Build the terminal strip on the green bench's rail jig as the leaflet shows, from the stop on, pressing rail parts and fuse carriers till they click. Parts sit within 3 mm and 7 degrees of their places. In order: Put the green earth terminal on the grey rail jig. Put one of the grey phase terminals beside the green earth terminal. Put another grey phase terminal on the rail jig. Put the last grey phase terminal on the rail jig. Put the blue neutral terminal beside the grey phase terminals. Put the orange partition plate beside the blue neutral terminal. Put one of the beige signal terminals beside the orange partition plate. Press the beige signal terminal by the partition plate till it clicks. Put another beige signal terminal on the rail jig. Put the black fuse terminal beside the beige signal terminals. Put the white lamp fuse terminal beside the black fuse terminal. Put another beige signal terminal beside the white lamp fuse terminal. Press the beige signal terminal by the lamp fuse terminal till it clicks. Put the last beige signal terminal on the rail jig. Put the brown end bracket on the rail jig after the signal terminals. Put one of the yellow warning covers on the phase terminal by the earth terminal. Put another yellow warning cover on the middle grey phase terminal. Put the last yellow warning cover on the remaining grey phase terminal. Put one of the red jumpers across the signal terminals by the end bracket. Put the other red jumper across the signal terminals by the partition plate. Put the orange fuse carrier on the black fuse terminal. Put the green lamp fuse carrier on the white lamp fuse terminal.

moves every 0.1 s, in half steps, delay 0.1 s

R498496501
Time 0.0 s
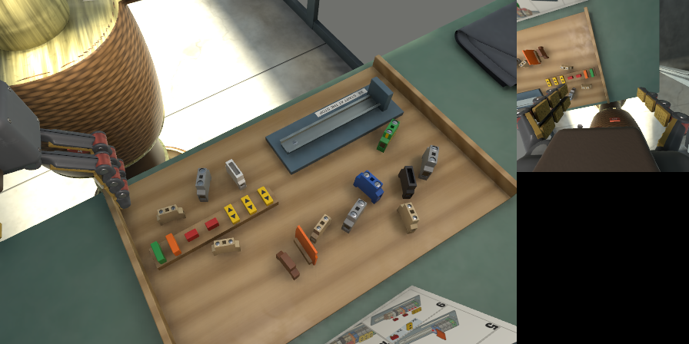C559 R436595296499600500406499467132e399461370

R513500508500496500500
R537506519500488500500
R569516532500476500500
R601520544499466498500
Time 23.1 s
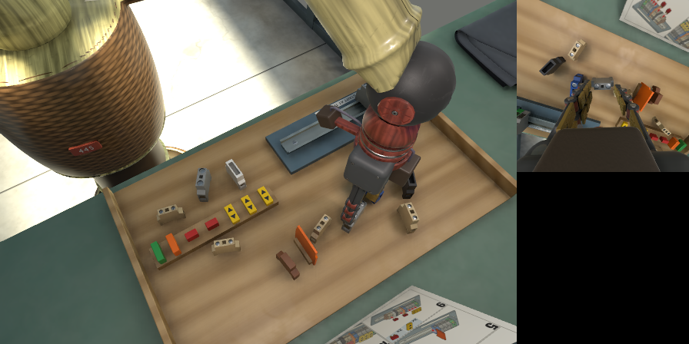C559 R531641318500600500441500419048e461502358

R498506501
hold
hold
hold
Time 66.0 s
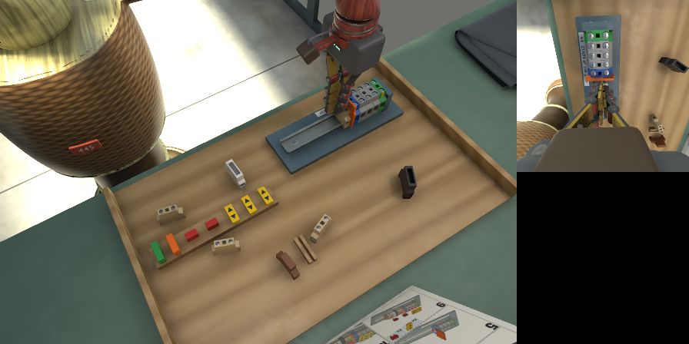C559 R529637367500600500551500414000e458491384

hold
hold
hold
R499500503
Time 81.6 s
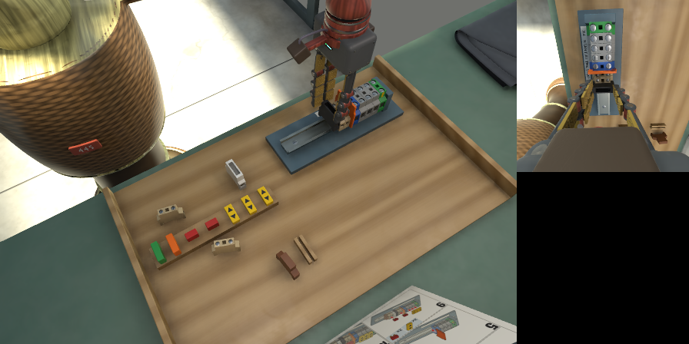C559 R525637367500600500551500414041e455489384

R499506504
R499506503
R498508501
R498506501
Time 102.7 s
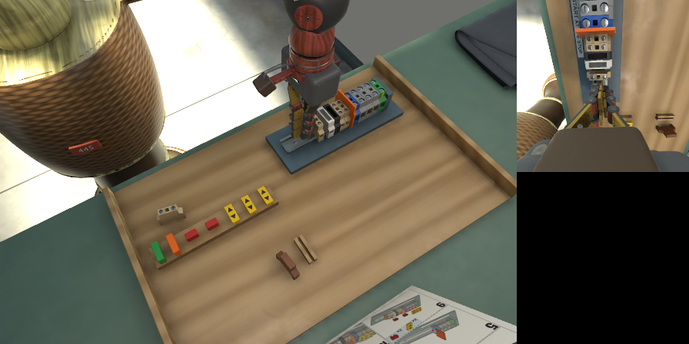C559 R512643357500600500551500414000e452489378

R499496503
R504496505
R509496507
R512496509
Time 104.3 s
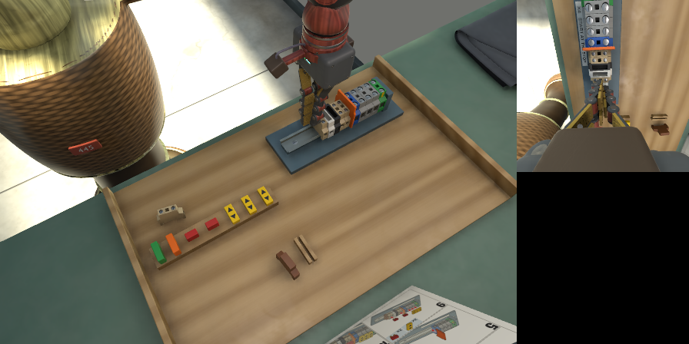C559 R517637360499600500551500414000e451487381

R496496501
hold
hold
hold
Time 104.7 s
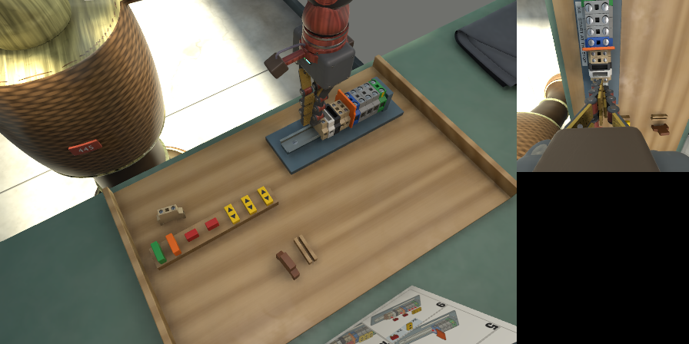C559 R517637360500600500551500414000e451487381

hold
R497496503
R497498503
R498502501
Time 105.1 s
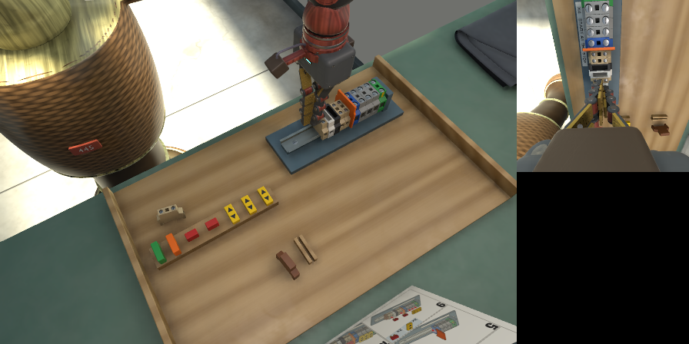C559 R517637361500600500551500414000e451487381

R498506501
R496506501
R494506502
R494508502
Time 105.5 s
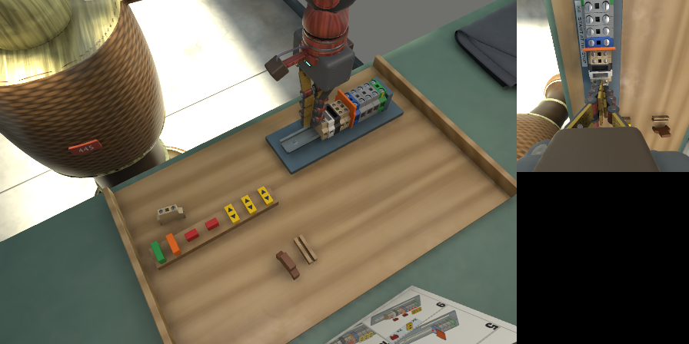C559 R517639361500600500551500414000e452488380

R494514502
R492518503
R492522503
R492526503
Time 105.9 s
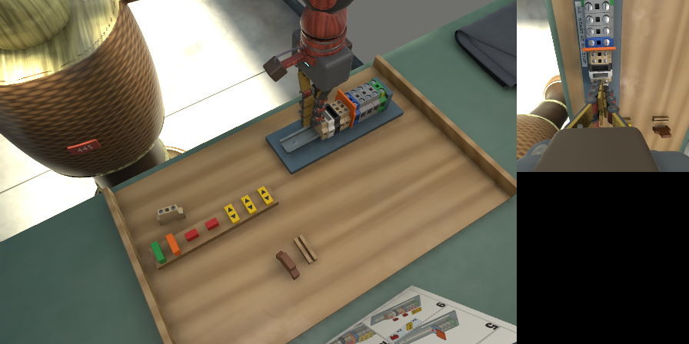C559 R517639361501600500551500414000e452488380

R491528503
R498498501500500500500
hold
hold
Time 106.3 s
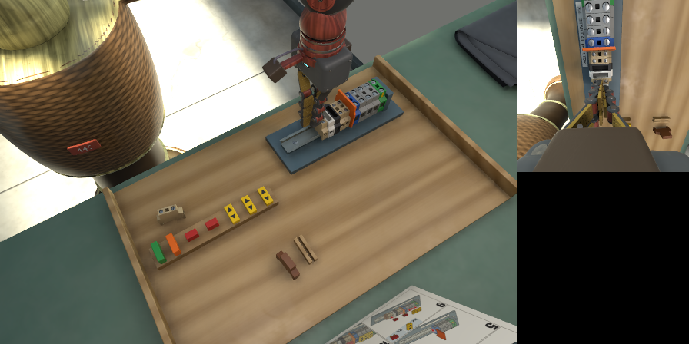C559 R517639361501600501551501414000e452488380

R494498502498500501500
hold
hold
R476494492499500503500
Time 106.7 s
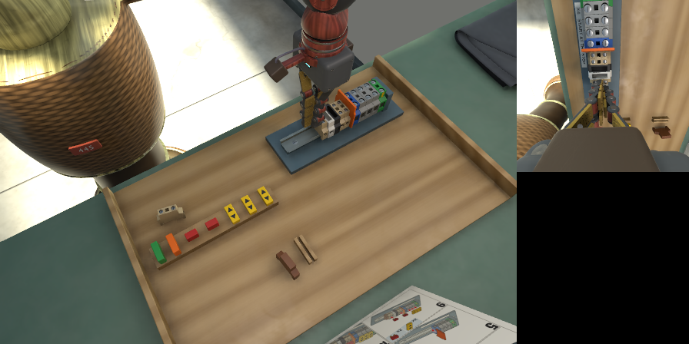C559 R517639361501600501551500414000e452488380

R454490478499502503500
R429490462500518500500
R411490449500536500500
R402494446500554500500
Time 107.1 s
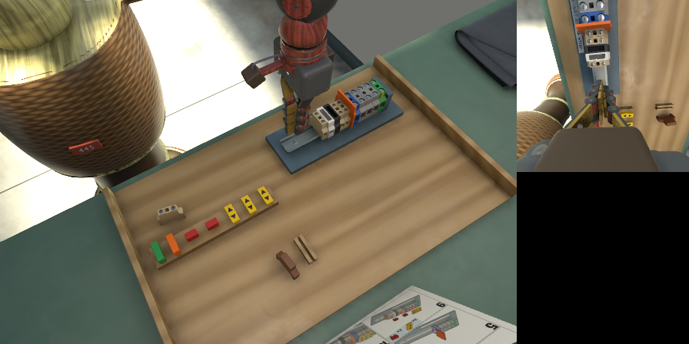C559 R506638355500600501543500410000e447485378

R407494448498566501500
R415496452499572503500
R420496456499574503500
R425496457500574500500
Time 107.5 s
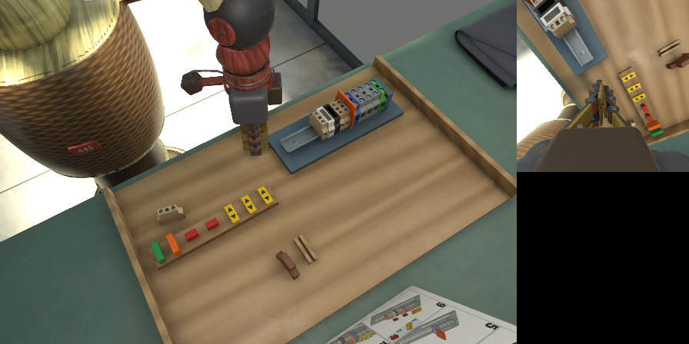C559 R488637344500600501497501400000e437481373

R426498459500574500540
R424498459499576503540
R423498458499576503540
R422498456501574502540
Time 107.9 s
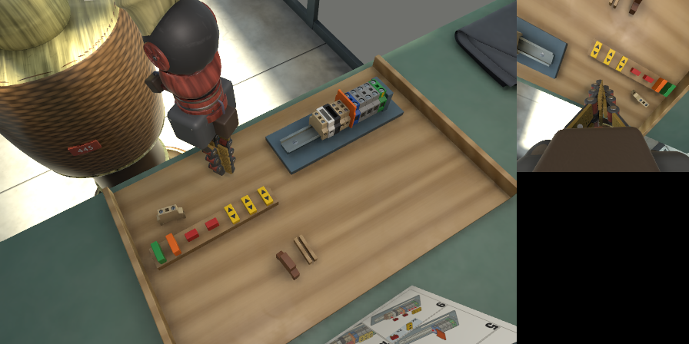C559 R472637334501600500445501417000e429478368

R420498455501572502540
R420500455498566501534
R423502458498556501500
R440506469499540503500
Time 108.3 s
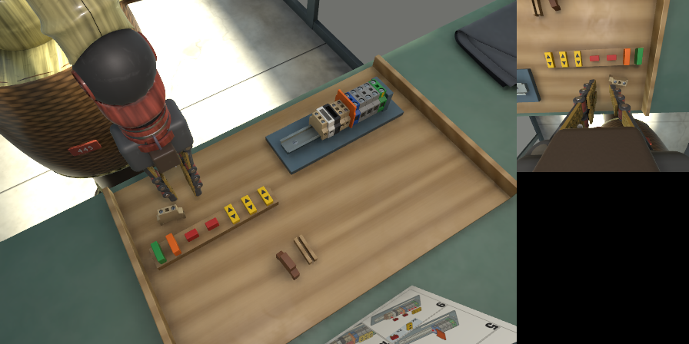C559 R455638325501600500411501454032e420477363

R460506478499526503500
R481504490
hold
R498496501498500501500
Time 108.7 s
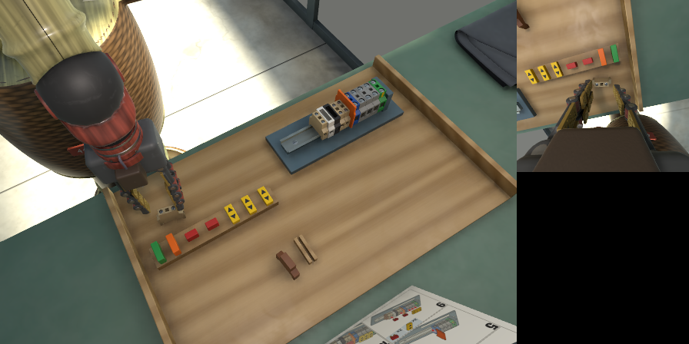C559 R449639321500600500405500469044e417478360

hold
R498496501500500500500
hold
R498500501
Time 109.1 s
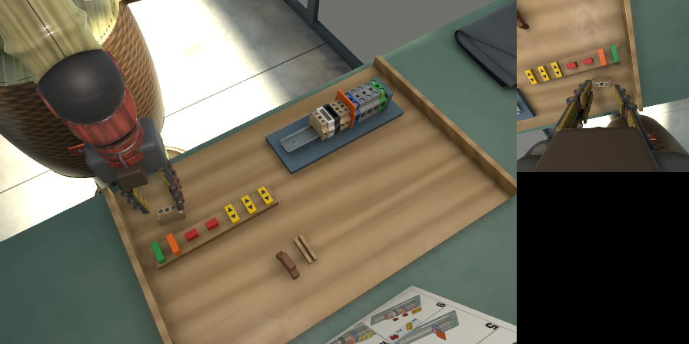C559 R449639321500600500405500469044e417477360

R499510503
R499518504
R500520506500498500500
R499516504500498500479
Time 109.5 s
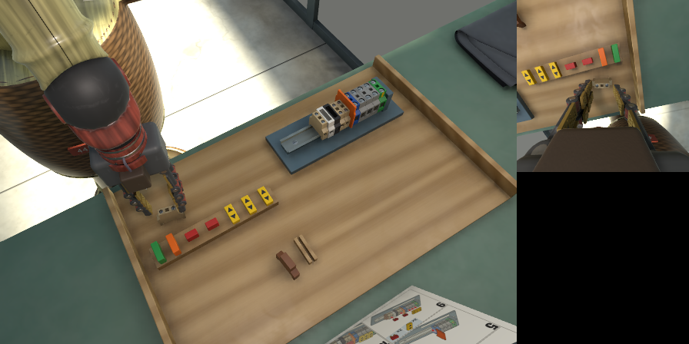C559 R449642321500600500405500469044e418479359

R499508503
R498502501
hold
hold
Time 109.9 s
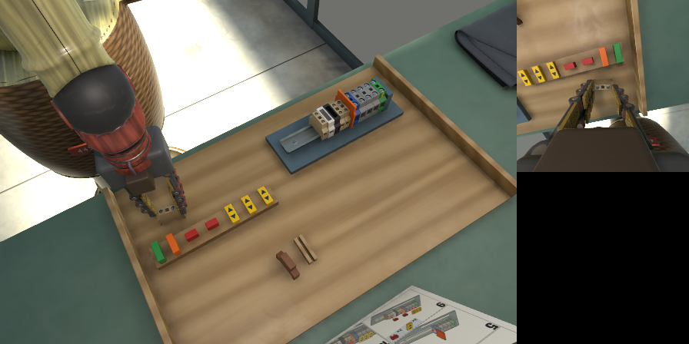C559 R449645321500600500405500468034e420481357

hold
hold
hold
R499474504
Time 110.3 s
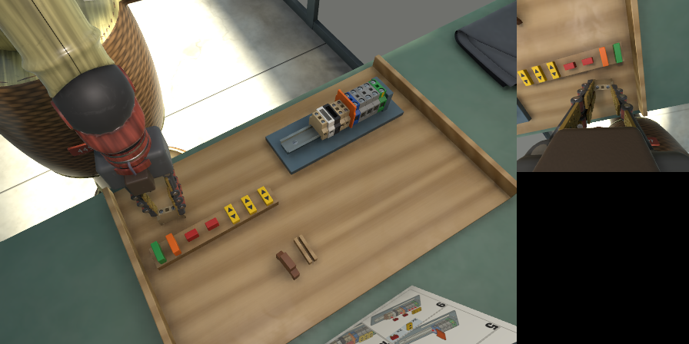C559 R449645321500600500405500468033e420481357

R507450508
R526426518499492498500
R548422532500480500500
R569440545501458502500
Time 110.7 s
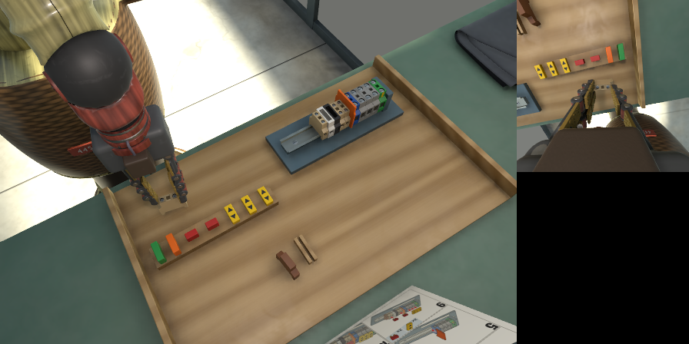C559 R453634324500600499406500465033e417475363

R582466551501438502500
R582486551501426502500
R577494549500424500500
R572496546499424498500
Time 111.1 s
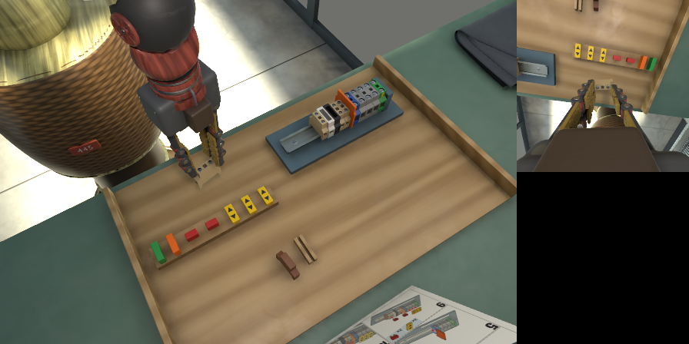C559 R470627334498600498431498428033e421472372

R568498546499424498500
R567498544500424500500
R567498544500424500500
R569496545499424498500
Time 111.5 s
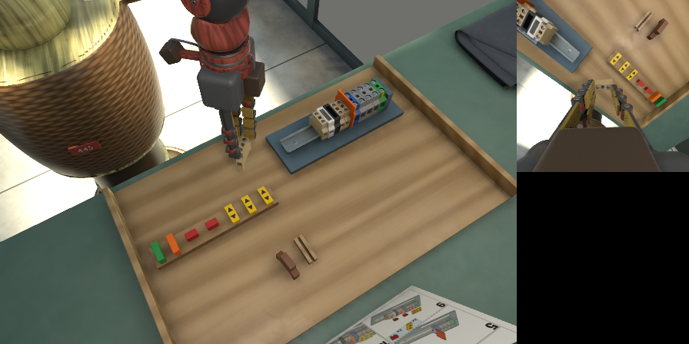C559 R485627343499600497480497402033e428474376

R572498546499426498500
R578500551499426498500
R585506554499430498500
R580516552499450498500
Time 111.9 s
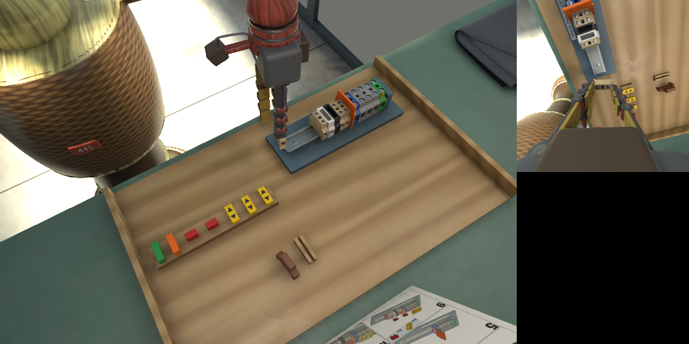C559 R501628353501600496534496406033e437477380

R567528544501472497500
R544532529
R523528515501498497500
R506514506
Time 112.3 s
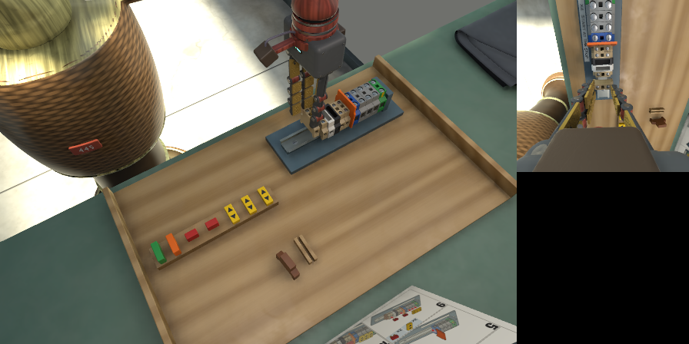C559 R514634361501600497551496414033e447483383

R499502503
hold
hold
hold
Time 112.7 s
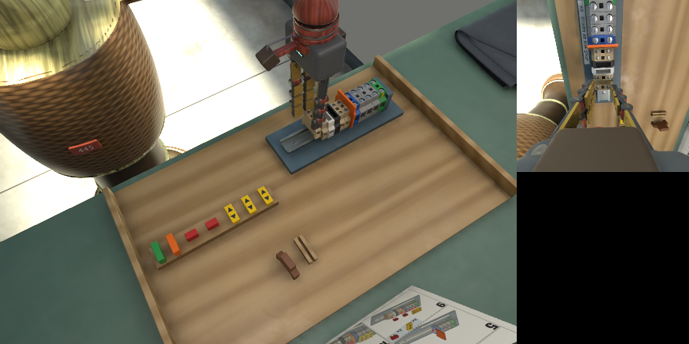C559 R515636362502600497551496414033e449484383

hold
hold
R497494499
hold
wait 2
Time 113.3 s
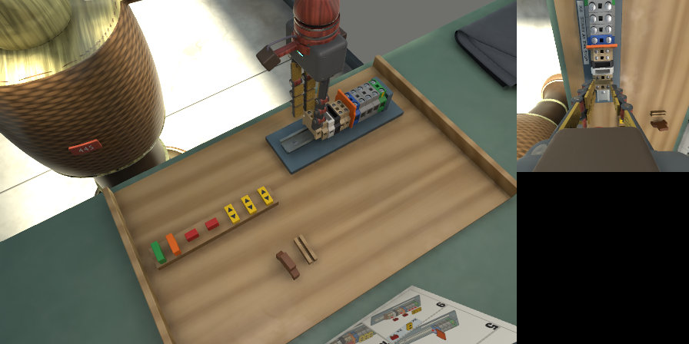C559 R515635361502600497551496414033e449484382

hold
R499500503
R501502504
R501502504
R501502504
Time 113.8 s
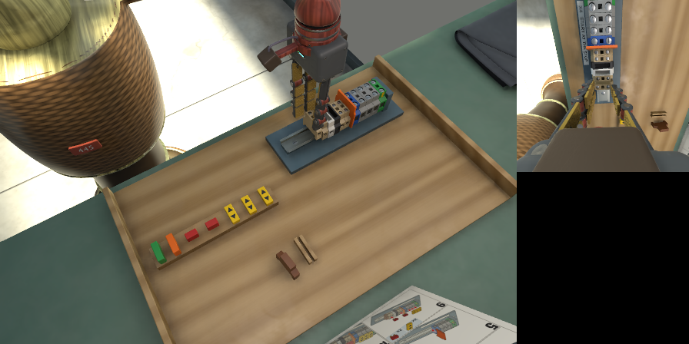C559 R515636362502600497551496414033e449485382

R499504503
R497506503
R496506501
R498506501
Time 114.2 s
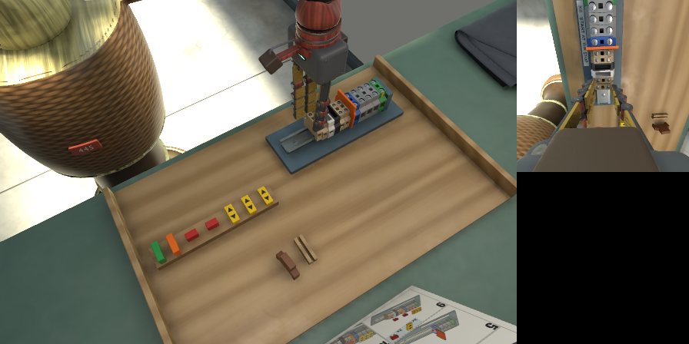C559 R516638362502600497551496414033e450486382

R496506501
R494506502
R494512502
R494516502
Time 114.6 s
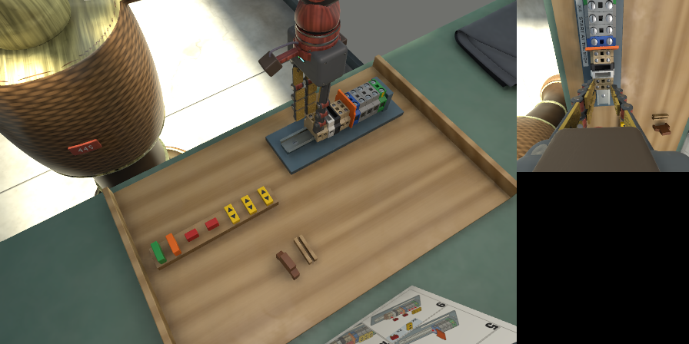C559 R516639362503600497551496414033e451487382

R492520503
R492524503
R491528503
R498496501500500500500
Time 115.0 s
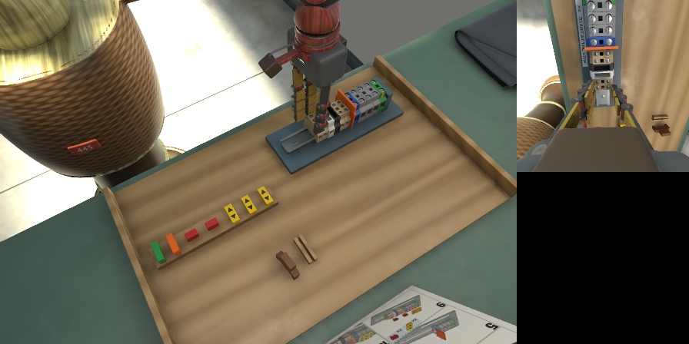C559 R516639362503600497551496414033e451487382

R497496503
hold
hold
hold
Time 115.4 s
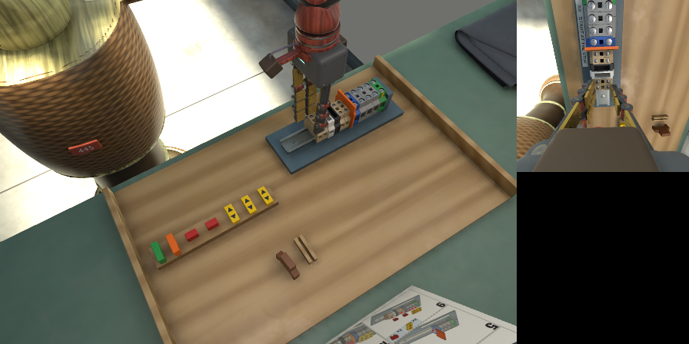C559 R516639362503600497551496414033e451487382

hold
R496496501
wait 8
R496496501500500500525
hold
R495494504499502503500
hold
hold
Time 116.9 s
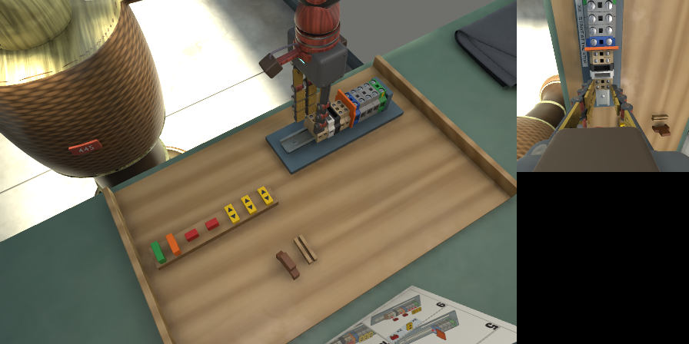C559 R516639362503600496551496414033e451487382

hold
hold
hold
hold
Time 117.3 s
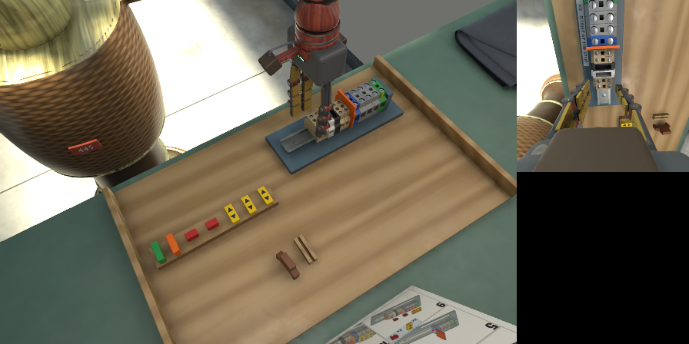C559 R515639362502600496551496414058e451487382

hold
R496490501
R496474499
R494456489500498500503
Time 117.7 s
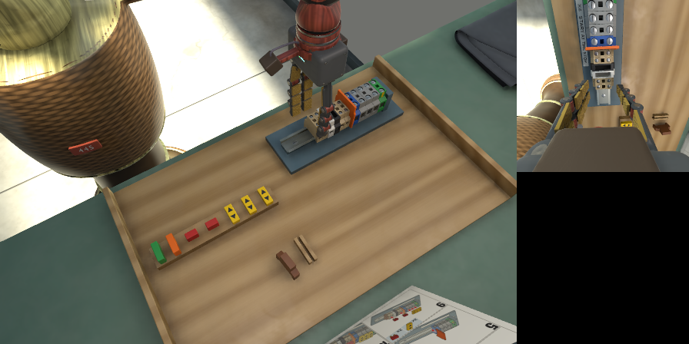C559 R516639362502600496551496414058e451486382

R488448462
R482454432
R478472404502496499500
R474488388503494501500
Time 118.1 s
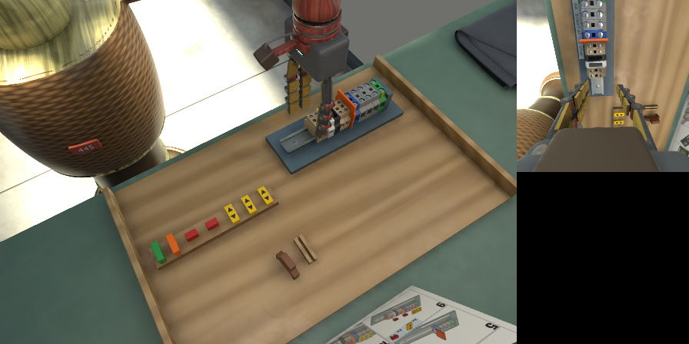C559 R514630354502600496551496414059e445482380

R471496383501494502500
R471498385501494502500
R471500385500494500500
R471502385500492500500
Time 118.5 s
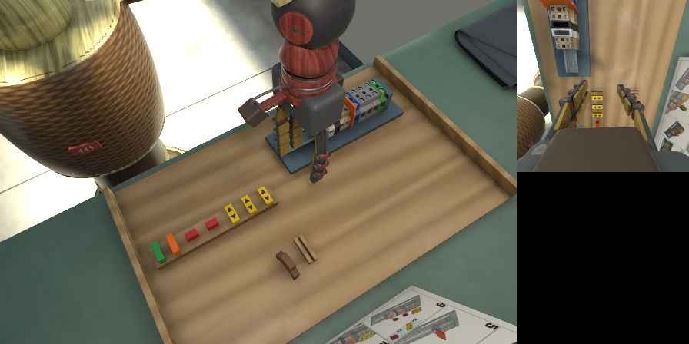C559 R509629330501600499555499417061e443483367

R469510386499492503500
R471522391499494503500
R478536408498496501500
R484542431498496501500
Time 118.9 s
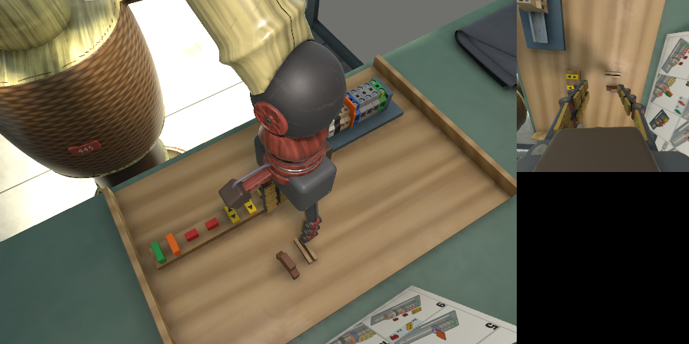C559 R503632305500600500559500420061e443489354

R489540464
R495532485
R497516499
hold
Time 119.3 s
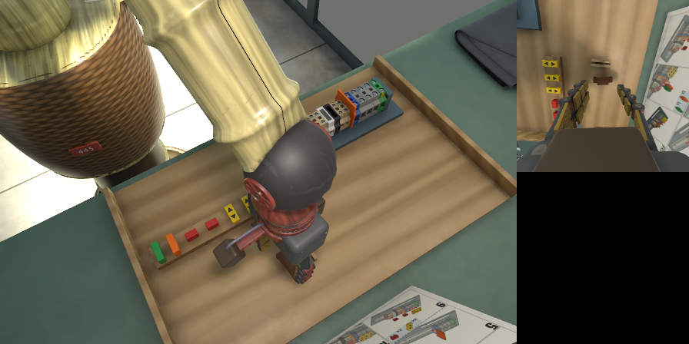C559 R501640295500600501561501421061e445497346

hold
hold
R498518501
R499540503
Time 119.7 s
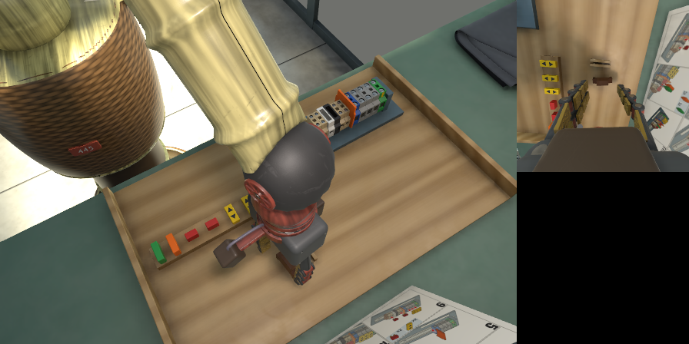C559 R501641295500600500561500421061e445497346

R497548503
R499536503499502498478
R495520504
R496504501
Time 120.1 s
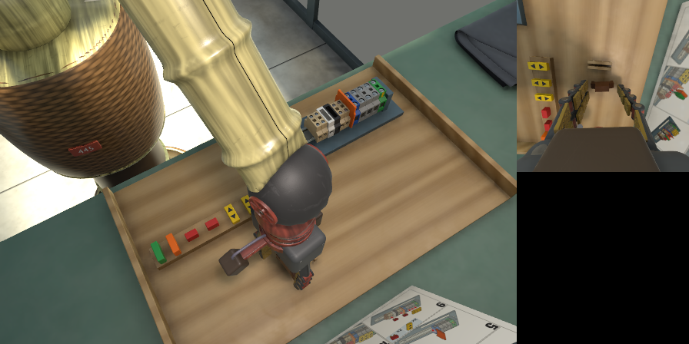C559 R501651295500600500560500420061e448503344

hold
hold
hold
hold
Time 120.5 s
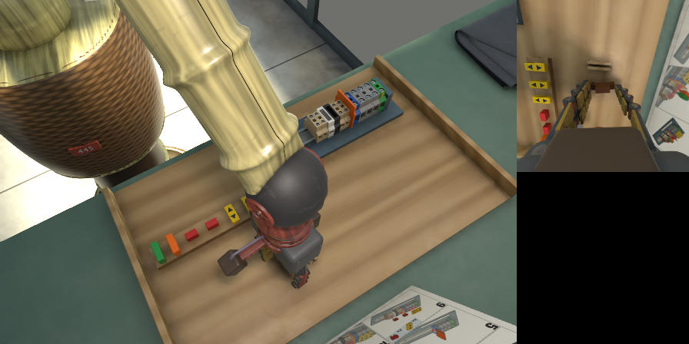C559 R501651295500600500560500420050e448503343

hold
hold
R498476513
R501454532
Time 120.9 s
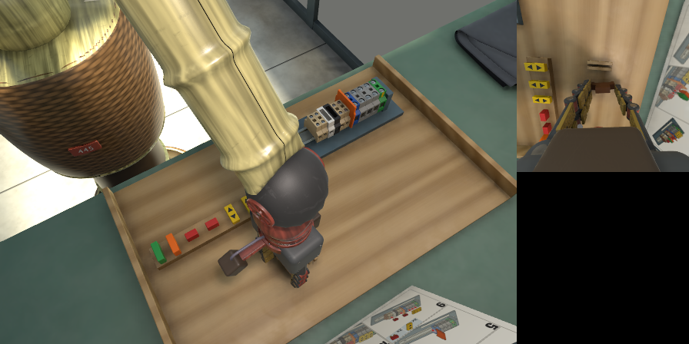C559 R501651295500600500560500420049e448503343

R507442568
R511450602500502500500
R515466618500506500500
R516482615500508500500
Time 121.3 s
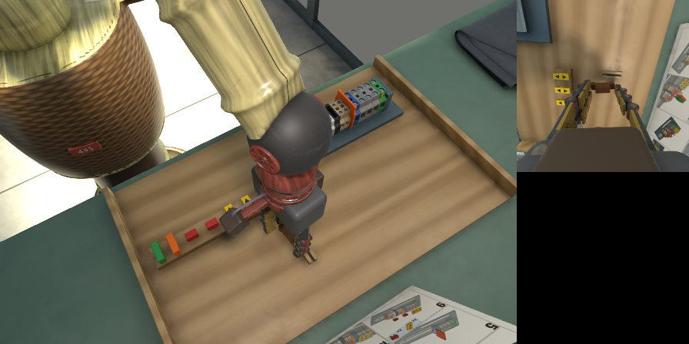C559 R502642308501600499560499420048e446494353

R513494600502508499500
R510496588501508497500
R514496597499508498500
R515498614499508498500
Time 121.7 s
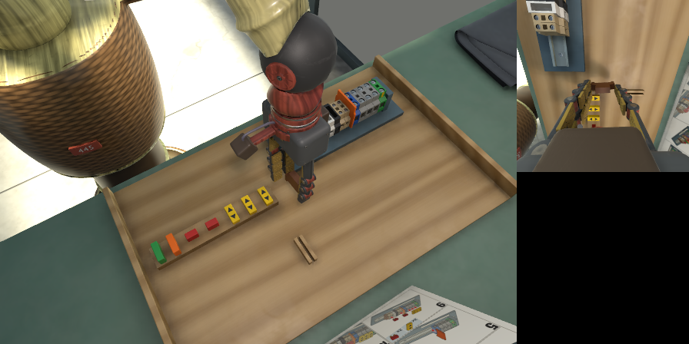C559 R506640330501600498555498416048e446488365

R517498617499506498500
R517498606
R519502576
R518506544
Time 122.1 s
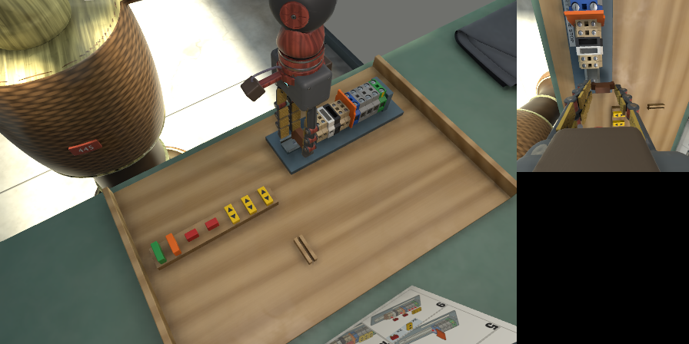C559 R510640354502600496551496414048e448486378

R511506519
hold
hold
hold
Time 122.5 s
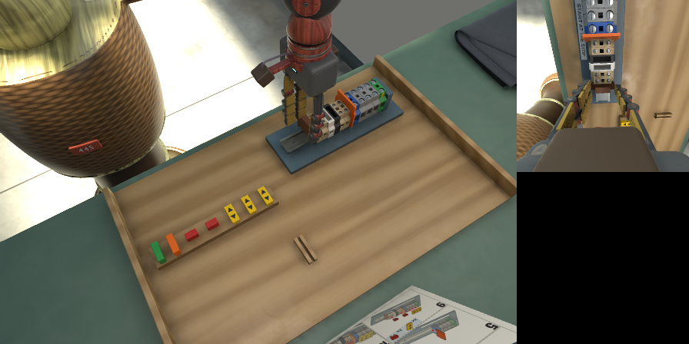C559 R512641360502600497551497414048e450487380

hold
hold
hold
R501498502
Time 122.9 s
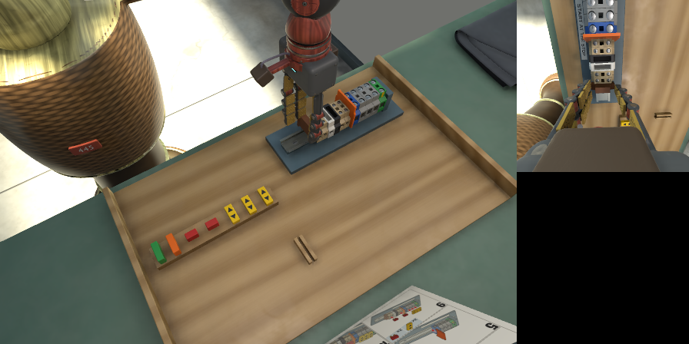C559 R512641360502600497551497414048e450487380

R501500504
R502500506
R499502504
R499504503
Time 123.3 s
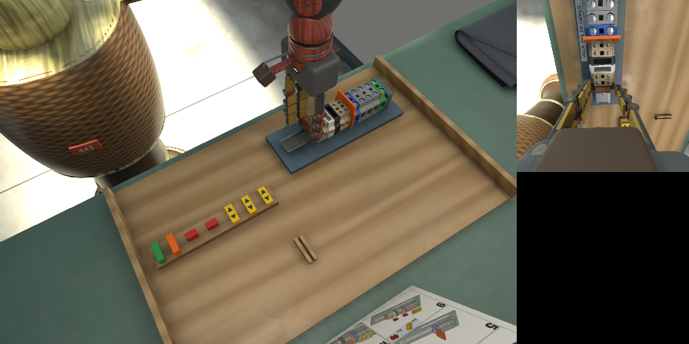C559 R513642360502600497551497414048e451488381

R498506501
R498506501
R496508501
R497508503
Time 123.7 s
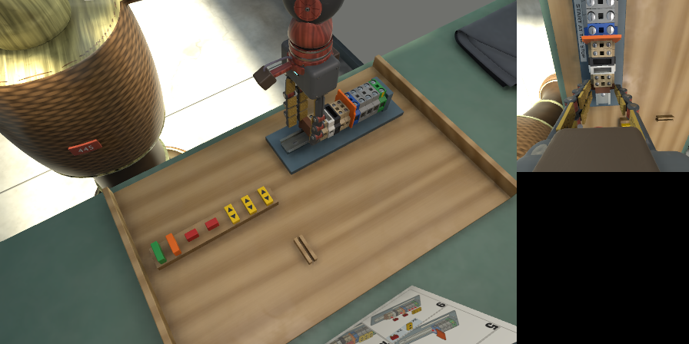C559 R513644360502600497551497414048e452489380

R496508501
R496506501
R494508502
R495512504
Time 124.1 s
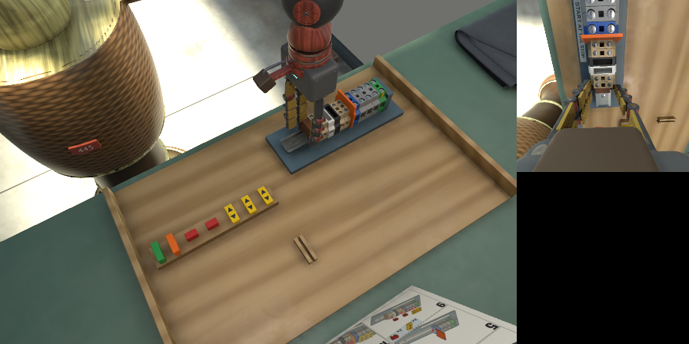C559 R513645360502600497551496414048e453490380

R493518505
R493522505
R491524503501500502500
R491526505
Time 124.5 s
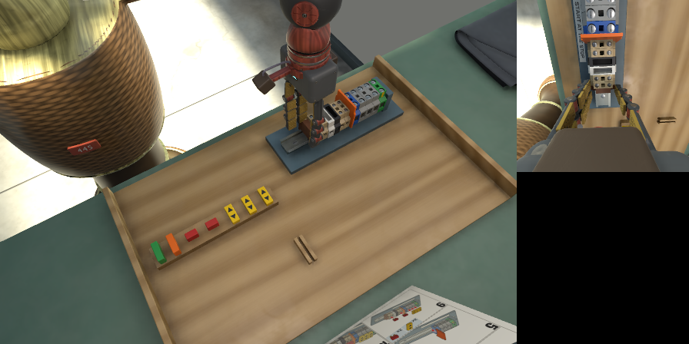C559 R513646360503600497551496414048e453490380

R489528506
R499496503
hold
R497492503500500500500
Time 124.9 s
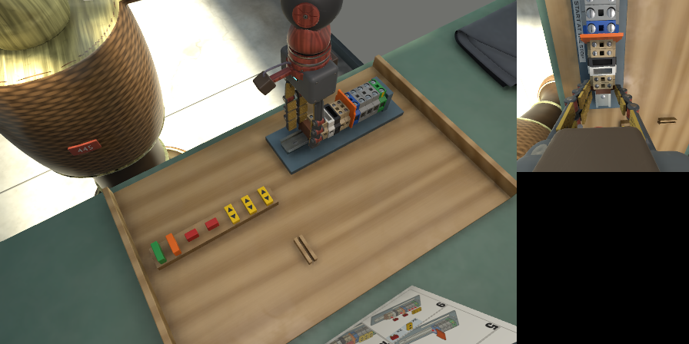C559 R513646360502600497551496414048e453491380

hold
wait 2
R496496501
hold
hold
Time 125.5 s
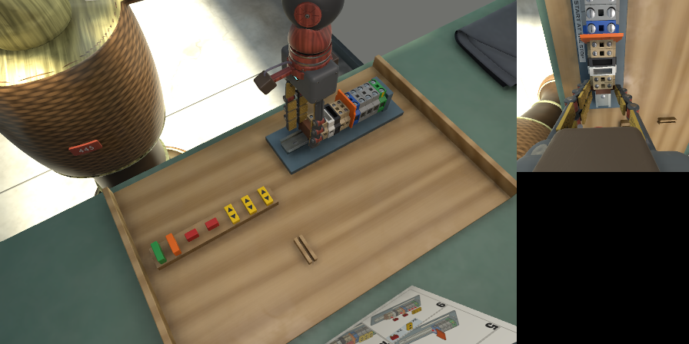C559 R513646360502600497551496414048e453490380

R496496501500500500500
R498496501
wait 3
R498496501500500500512
R496494501
R497492503
hold
